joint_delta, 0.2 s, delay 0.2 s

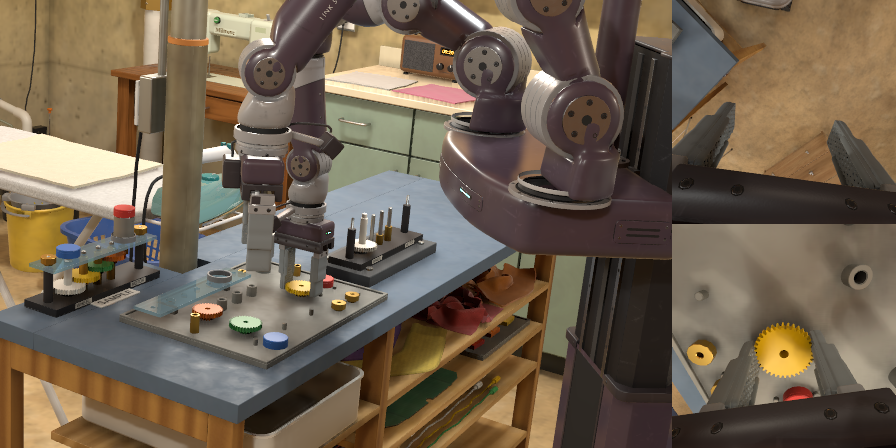R joints 31 61 22 104 1 -7 97, 316 -342 31, -1 1 -100, 79 -62 -1, 52. L joints 1 23 22 100 0 35 -1, 445 193 275, 0 0 -100, 0 100 0, 94. Torso joints 895. Base. Camera 551 1513 712, -15 -95 -29, -99 13 8

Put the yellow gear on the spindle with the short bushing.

R538371494596463535499490 L499499500501500500501500 B500500500
